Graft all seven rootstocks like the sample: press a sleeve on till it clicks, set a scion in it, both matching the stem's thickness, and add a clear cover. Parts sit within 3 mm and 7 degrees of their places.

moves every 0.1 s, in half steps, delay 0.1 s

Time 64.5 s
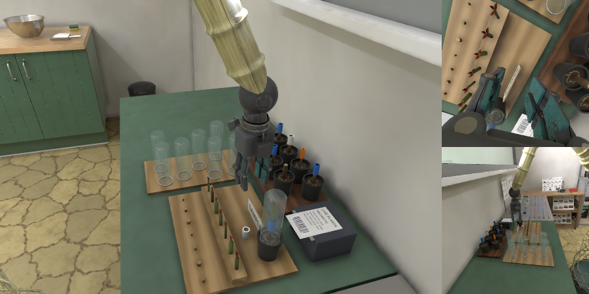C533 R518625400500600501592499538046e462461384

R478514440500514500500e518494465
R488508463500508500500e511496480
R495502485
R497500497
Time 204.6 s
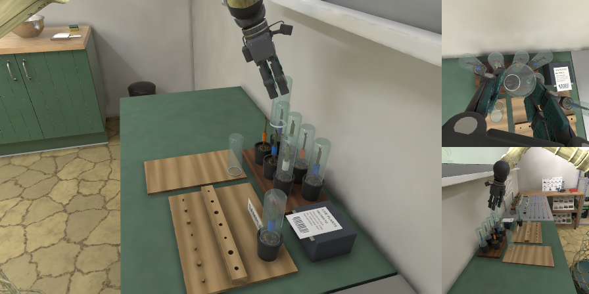C533 R537579444542590496490500401045e493477339

hold
R498508502
R498522502
R500544502
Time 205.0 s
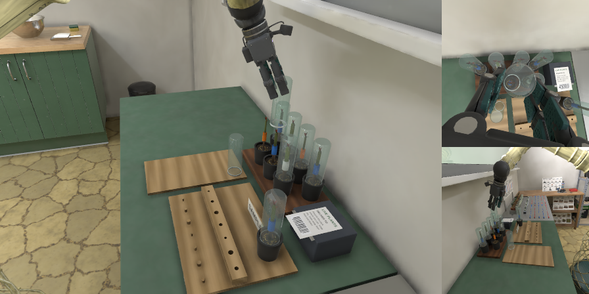C533 R537580445543590496490500401045e493477340

R500562502e510526519
R500572502e514532521
R500574502e513532523
R498572500e511530523
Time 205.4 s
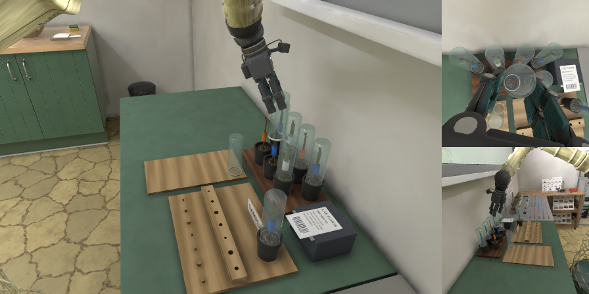C533 R537594445542590496490500401045e496483344

R498566500e510530521
R498548500e507522516
R498532500e506516511
R498512500
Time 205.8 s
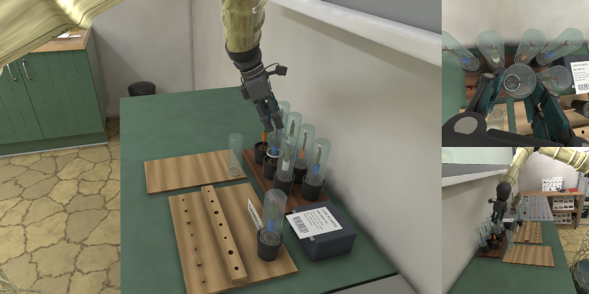C533 R537606445542590496490500401045e497488348

R498502500
hold
hold
R498508500
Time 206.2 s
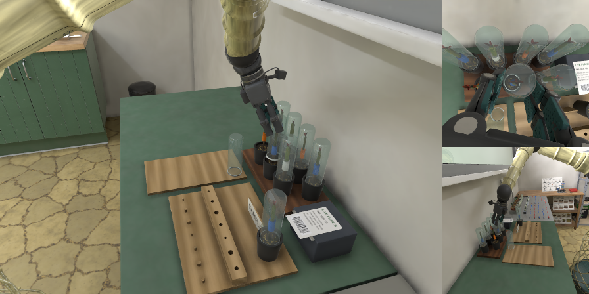C533 R537608445543590496490500401045e498488348

R496516499
R496518499
R498516502
R500516502
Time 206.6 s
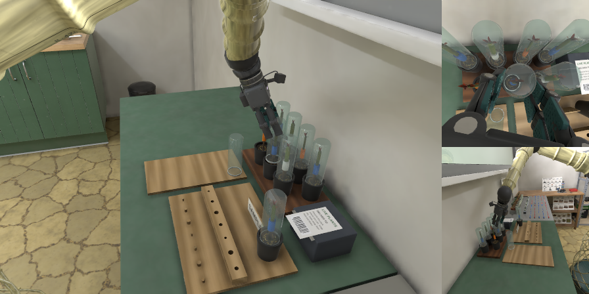C533 R537611445542590496490500401045e498489349

R500514500
R498508500
hold
hold
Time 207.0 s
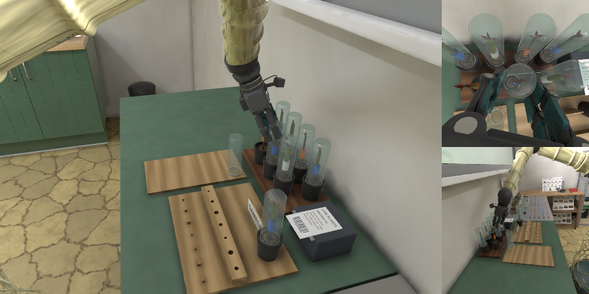C533 R537614445543590496490500401045e498490350

hold
R500502500500500502512
R500500500
hold
hold
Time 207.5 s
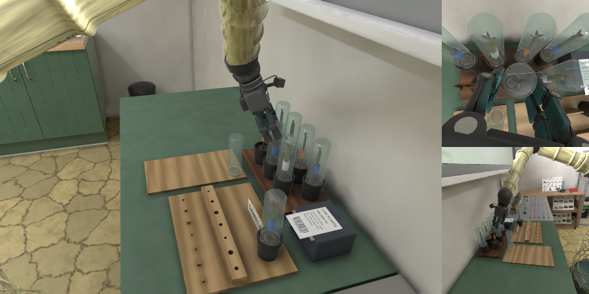C533 R537614445542591496490500401057e498491350

hold
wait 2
R492490500
R481482502e497492497
R459478508498500498500e491484502
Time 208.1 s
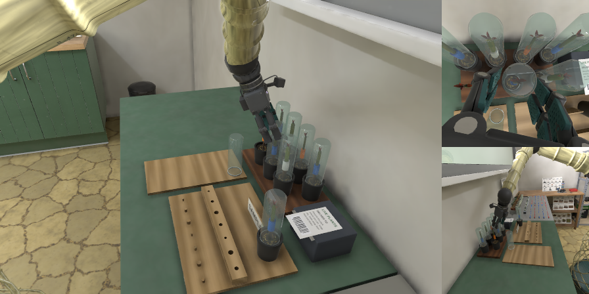C533 R537613445542591496490500401057e498490350

R440480514e484478515
R424486520498500489500e473468539
R416496521498500481500e467468556
R418500521498500481500e466474560
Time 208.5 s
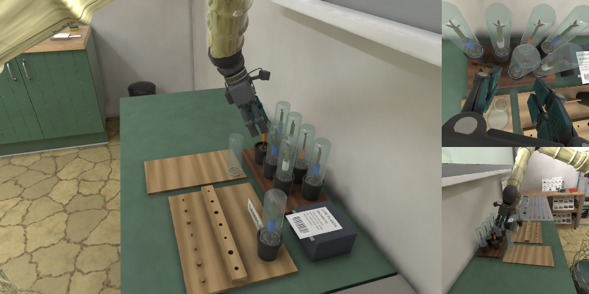C533 R525609447545589495490500401057e494485354

R429502517499500485500
R448504511498500491500
R470504508499500496500
R485502503
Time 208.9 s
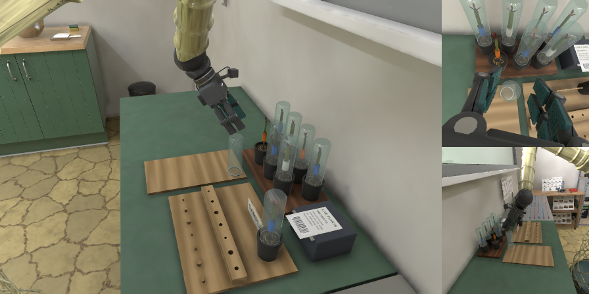C533 R510610451556583494490500400057e488480365

hold
hold
hold
R500514500
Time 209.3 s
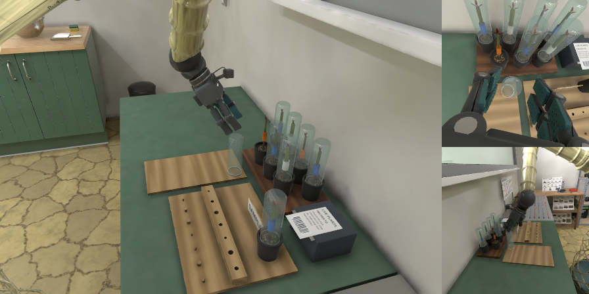C533 R508610451556583494490500400057e487480367

R500530500e506520511
R500550500e510534521
R500562500e509538526
R500564500e508540528
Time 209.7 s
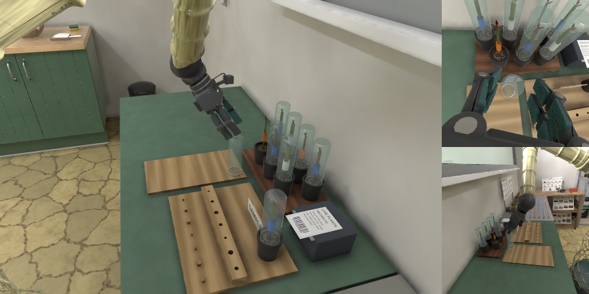C533 R508616451556583494490500401057e488484369

R498558500e507536526
R498540500e504526519
R498522500e502516511
R500508500e502508502
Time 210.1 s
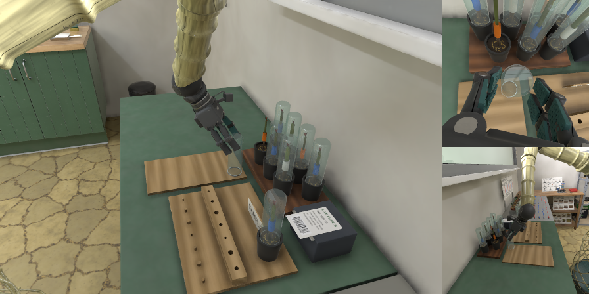C533 R508629451556583494490500401057e489491374

hold
hold
R498498500500500500487
hold
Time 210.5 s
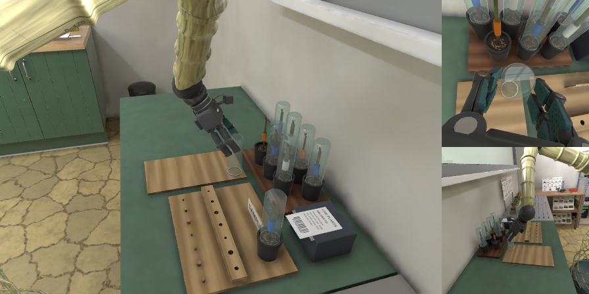C533 R508630451556583494490500401057e489492375

hold
hold
hold
hold
R500486500
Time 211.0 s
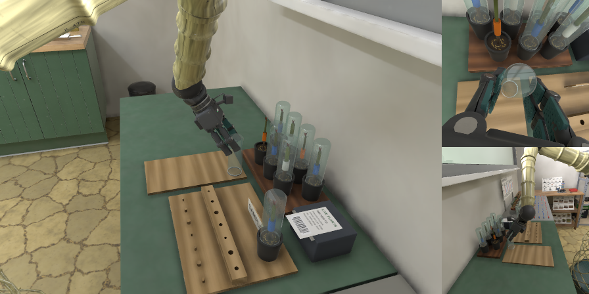C533 R508630451556583494490500401045e489492375

R500466500
R503436503e495466474
R509410506e494454464
R515398507e488448461
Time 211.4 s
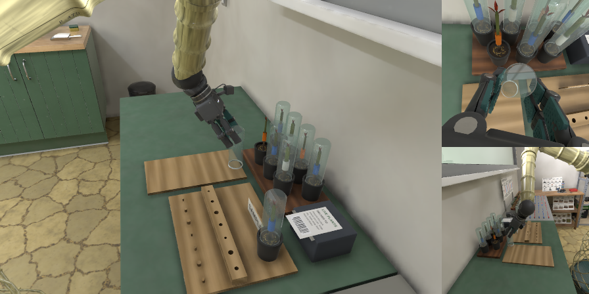C533 R509617451556583494490500400045e488485369

R520394512e486448460
R525394516e488456463
R529394517e489460467
R533398515e488464471
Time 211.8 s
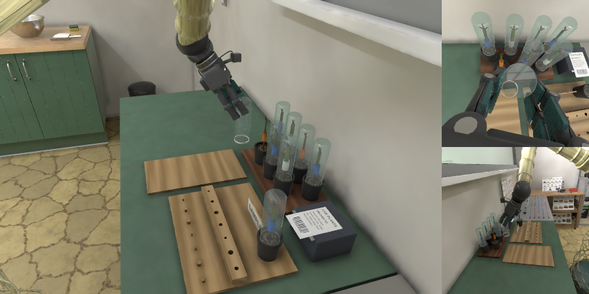C533 R514594454556583494490500400045e486474361

R535398518e487468475
R537398520e488474479
R538400521e489476483
R540410521e492482490
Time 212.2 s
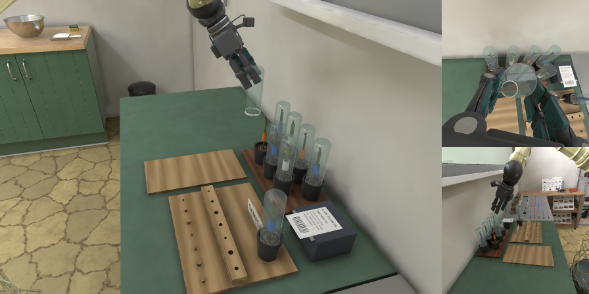C533 R522575458556583494490500400045e484469356

R540430523e494492499
R537472520e500506510
R529516517e506518520
R520556511e511528525
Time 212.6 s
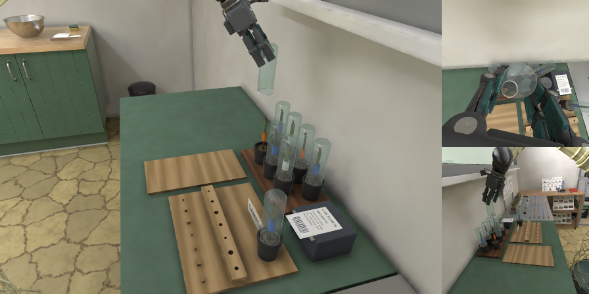C533 R531565463556583494490500401045e483469357

R511578506e514534528
R503568503e512528521
R500544500e507518514
R498518500
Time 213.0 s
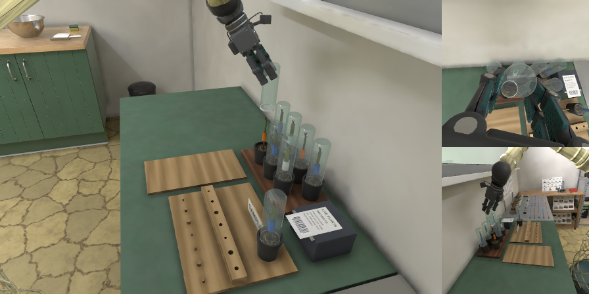C533 R532579464556583494490500401045e486475361

R496504499
hold
hold
R500510500
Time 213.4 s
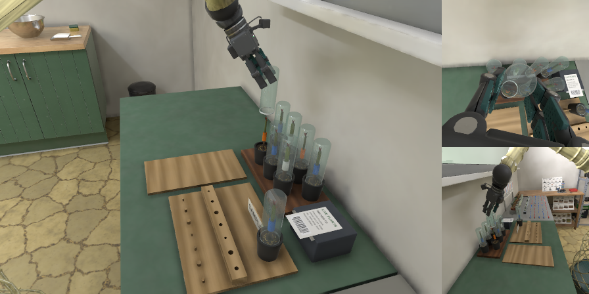C533 R532580464556583494490500401045e486475361

R498522498
R497544497
R498560500e510528519
R498572502e513536523
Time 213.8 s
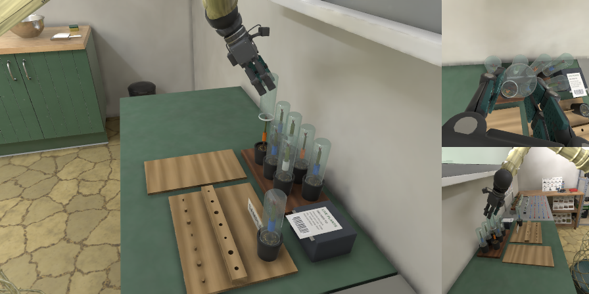C533 R532587463556583494490500401045e486476363

R500574500e511536525
R498572500e509534524
R498566502e509534523
R498550500e506526518
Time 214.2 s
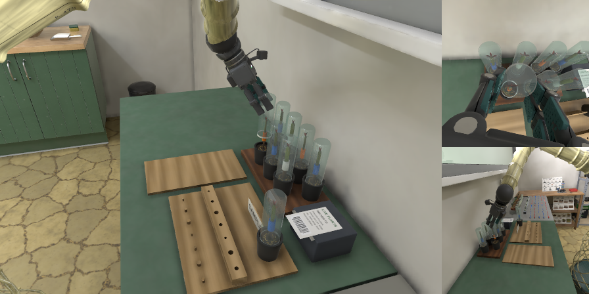C533 R532604463556583494490500401045e489486369

R498532500e504516511
R500512500e501508504
Re502504500
hold
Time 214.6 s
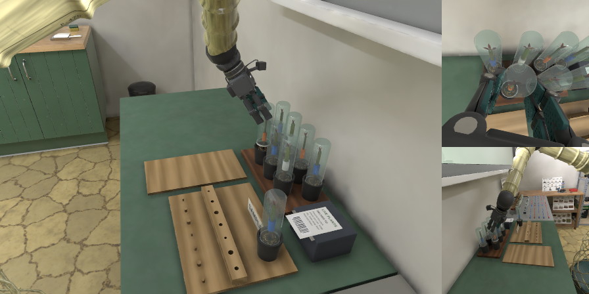C533 R532609463556583494490500401045e490488371

hold
R500506498
R500510498
R500514500
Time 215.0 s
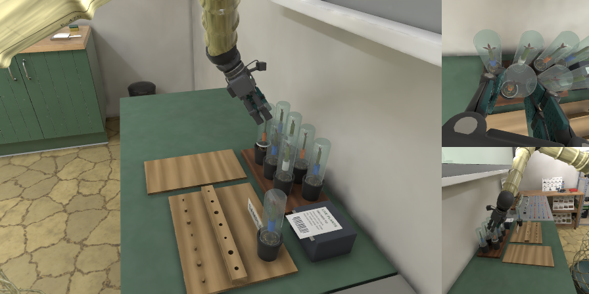C533 R532609463556583494490500401045e490488371

R500516500
R498516500
R498512500
hold
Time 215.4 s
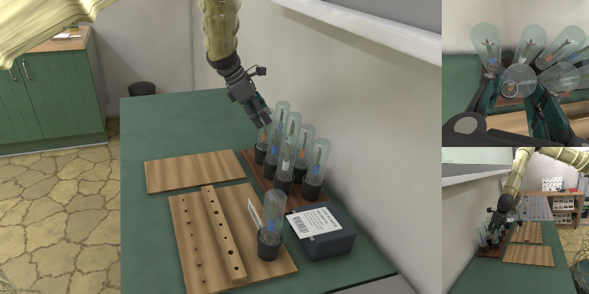C533 R532613463556583494490500401045e490490372

hold
hold
hold
R500502502
R500504502
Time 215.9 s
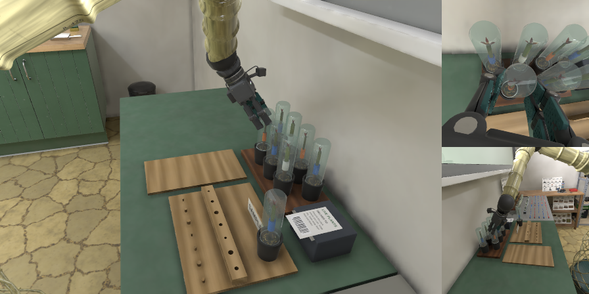C533 R532613463556583494490500401045e490491372

hold
R498500500
hold
hold
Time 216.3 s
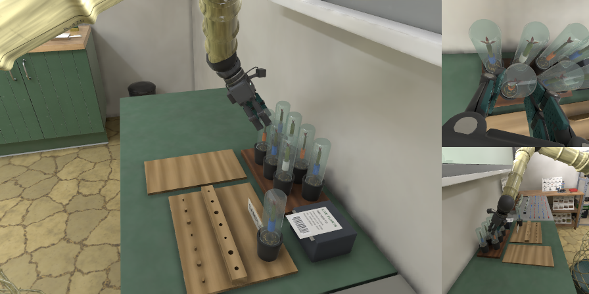C533 R532614463556583494490500401045e490491373

R500498500500500500512
hold
hold
R498500500
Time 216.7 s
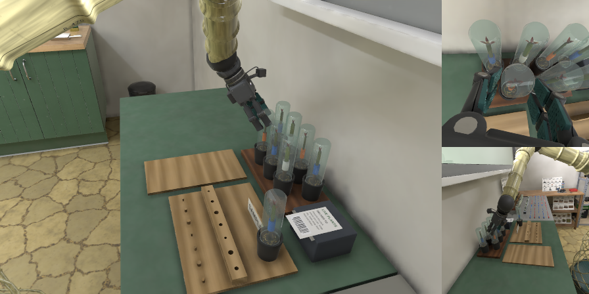C533 R532614463556583494490500401057e490491372

hold
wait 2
R492490500
R483478502e497488495
R471456504e492476492
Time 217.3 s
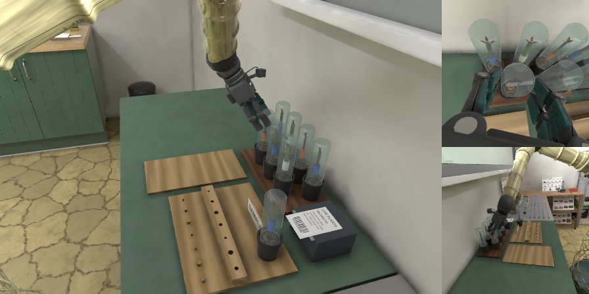C533 R531613463556583494490500401057e490489372

R458442503e484462488
R445436500e480454488
R433436498500500500533e478452487
R426440492e476452489
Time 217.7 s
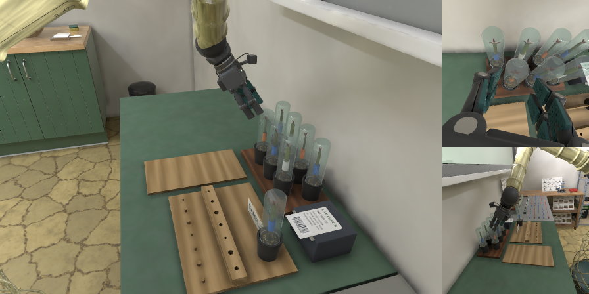C533 R523602464556583495490500400057e487482370

R423446489e476454489
R427452488498502500500e475458491
R433460489e477464493
R452472494
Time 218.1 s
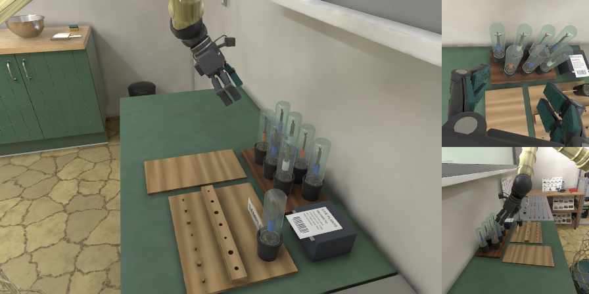C533 R507590461556582495490500400090e482472367

R470482496
R486492497
hold
hold
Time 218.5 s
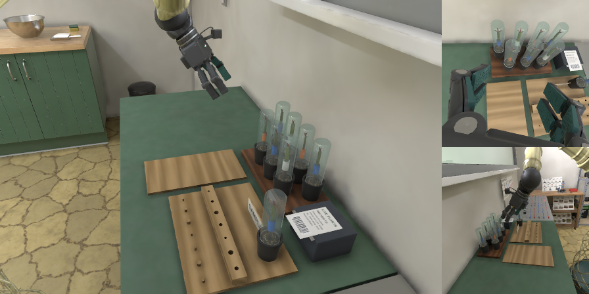C533 R500586460556582494490500401090e479468366

hold
hold
hold
hold
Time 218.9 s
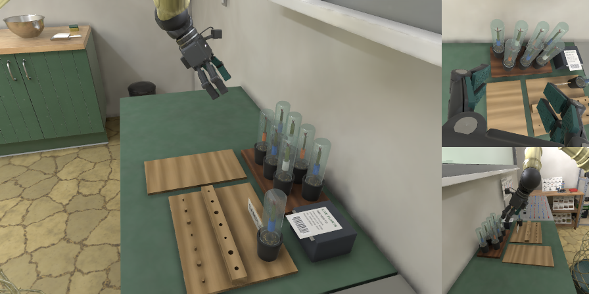C533 R500586460556582494489500401090e479468366

hold
hold
hold
hold
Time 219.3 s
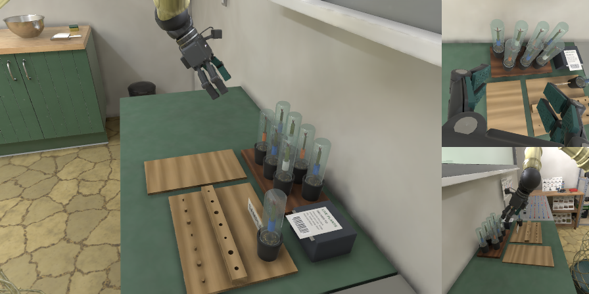C533 R500586460556582494489500401090e479468366

done
